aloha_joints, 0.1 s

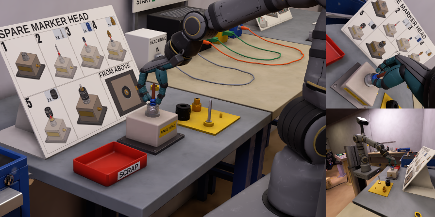R joints -59 -12 -61 125 -8 24 -6, 458 -9 108, 0 0 -100, 99 12 0, 18, tips 13 24 105, 20 55 105, 6 54 105. Torso joints 515. Base. Camera -309 904 536, 59 -73 -36, -77 -64 5
[-1.030, -0.205, -1.070, 2.180, -0.135, 0.426, -0.109, 0.22, 0.013, 0.024, 0.105, 0.020, 0.055, 0.105, 0.006, 0.054, 0.105, 0.515, 0.000, 0.000, 0.000]

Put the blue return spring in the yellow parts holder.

[-1.030, -0.205, -1.070, 2.180, -0.135, 0.426, -0.109, 0.12, 0.013, 0.029, 0.105, 0.020, 0.051, 0.105, 0.006, 0.049, 0.105, 0.515, 0.000, 0.000, 0.000]
